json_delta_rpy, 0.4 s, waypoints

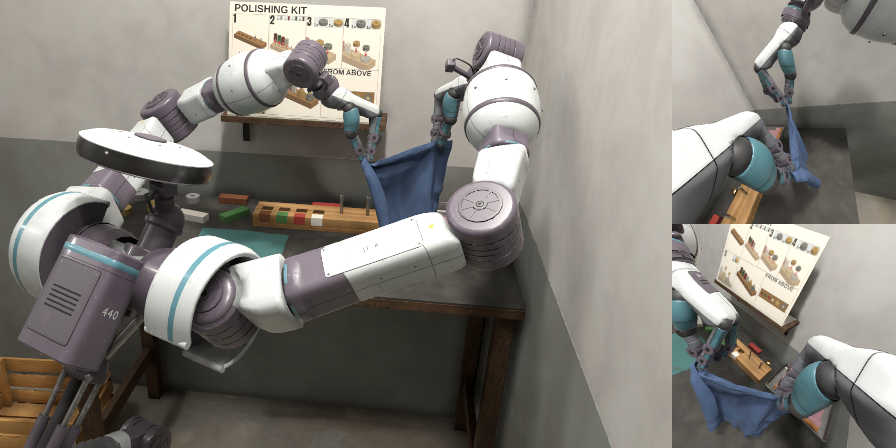R 768 -341 1139, -12 14 -98, 72 69 1, 0, tips 19 50 153, 30 61 154, 6 62 155. L 661 -202 1099, -10 -22 -97, -85 53 -3, 0, tips 20 -52 153, 33 -62 155, 6 -61 153. Base. Camera -586 -866 1582, 78 46 -43, 52 -85 3

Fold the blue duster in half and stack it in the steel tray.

{"right": {"position": {"x": 5.2, "y": 1.7, "z": -1.2}, "rotation": {"roll": -1.1, "pitch": -1.0, "yaw": 5.1}, "thumb": {"thumb_x": 4.7, "thumb_y": 23.3, "thumb_z": -8.6}, "index": {"index_x": -1.1, "index_y": -14.7, "index_z": -6.0}, "middle": {"middle_x": 0.6, "middle_y": -7.9, "middle_z": -4.0}}, "left": {"position": {"x": -6.4, "y": -7.4, "z": 3.5}, "rotation": {"roll": 3.3, "pitch": -1.0, "yaw": -10.4}, "thumb": {"thumb_x": 4.0, "thumb_y": -21.1, "thumb_z": -8.0}, "index": {"index_x": -4.2, "index_y": 15.7, "index_z": -6.4}, "middle": {"middle_x": 0.3, "middle_y": 4.3, "middle_z": -2.1}}}
